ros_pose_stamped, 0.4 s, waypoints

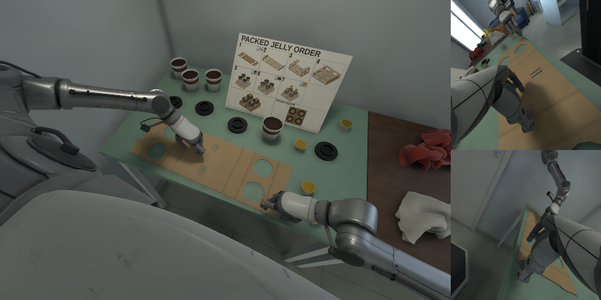R 341 -17 27, -1 31 -95, -5 95 31, 30, tips 14 19 122, 17 83 124, 7 47 80, -11 43 71. L 419 347 18, 0 0 -100, -6 100 0, 29, tips 14 -19 122, 16 -82 123, 7 -47 81, -11 -43 71. Base. Head 28 57. Camera 115 34 667, 48 26 -84, 47 -88 0
right_pose: {position: {x: 0.3406, y: -0.0174, z: 0.0269}, orientation: {x: 0.025, y: -0.988, z: -0.155, w: 0.003}}
right_gripper: {position: 0.0298}
right_thumb: {thumb_x: 0.0144, thumb_y: 0.0188, thumb_z: 0.1224}
right_index: {index_x: 0.0166, index_y: 0.0825, index_z: 0.1235}
right_middle: {middle_x: 0.0066, middle_y: 0.0470, middle_z: 0.0802}
right_ring: {ring_x: -0.0106, ring_y: 0.0434, ring_z: 0.0714}
left_pose: {position: {x: 0.4189, y: 0.3468, z: 0.0179}, orientation: {x: 0.028, y: -1.000, z: -0.002, w: 0.001}}
left_gripper: {position: 0.0294}
left_thumb: {thumb_x: 0.0145, thumb_y: -0.0190, thumb_z: 0.1222}
left_index: {index_x: 0.0164, index_y: -0.0820, index_z: 0.1231}
left_middle: {middle_x: 0.0067, middle_y: -0.0471, middle_z: 0.0806}
left_ring: {ring_x: -0.0107, ring_y: -0.0433, ring_z: 0.0712}
base: {forward: 0.0000, left: 0.0000, turn_left: 0.000}
head: {pan: 0.494, tilt: 0.995}

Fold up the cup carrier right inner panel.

right_pose: {position: {x: 0.3407, y: -0.0173, z: 0.0269}, orientation: {x: 0.025, y: -0.988, z: -0.155, w: 0.003}}
right_gripper: {position: 0.0299}
right_thumb: {thumb_x: 0.0143, thumb_y: 0.0183, thumb_z: 0.1231}
right_index: {index_x: 0.0165, index_y: 0.0826, index_z: 0.1230}
right_middle: {middle_x: 0.0066, middle_y: 0.0470, middle_z: 0.0809}
right_ring: {ring_x: -0.0106, ring_y: 0.0431, ring_z: 0.0717}
left_pose: {position: {x: 0.4203, y: 0.3466, z: 0.0020}, orientation: {x: 0.028, y: -1.000, z: -0.002, w: 0.001}}
left_gripper: {position: 0.0293}
left_thumb: {thumb_x: 0.0143, thumb_y: -0.0196, thumb_z: 0.1225}
left_index: {index_x: 0.0161, index_y: -0.0821, index_z: 0.1231}
left_middle: {middle_x: 0.0065, middle_y: -0.0471, middle_z: 0.0800}
left_ring: {ring_x: -0.0107, ring_y: -0.0433, ring_z: 0.0706}
base: {forward: 0.0001, left: 0.0001, turn_left: 0.000}
